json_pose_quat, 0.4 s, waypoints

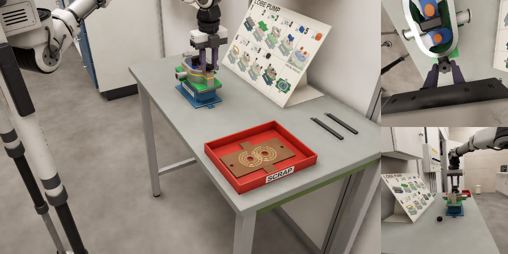R 676 -262 153, 0 0 -100, 93 -36 0, 30. Camera -76 -941 633, 56 58 -58, 70 -71 -3
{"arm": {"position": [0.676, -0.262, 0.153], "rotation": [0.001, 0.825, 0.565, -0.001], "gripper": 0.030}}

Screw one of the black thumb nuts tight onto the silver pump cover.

{"arm": {"rotation": [0.001, 0.985, 0.172, -0.001], "gripper": 0.000}}
